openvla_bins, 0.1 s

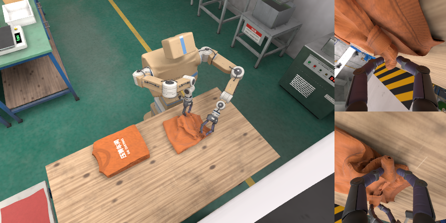R 159 12 1592, 1 73 69, 64 -53 55, 28, tips 0 -23 146, 0 22 147. L 279 159 1494, -50 86 9, 83 44 34, 28, tips 0 23 146, 0 -22 146. Base. Camera 2178, 1 -55 -83

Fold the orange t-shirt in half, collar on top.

131 126 129 130 130 126 57 128 128 128 128 128 128 132 126 128 128 128 128 58 128 128 128 128 128 128 128 128 128
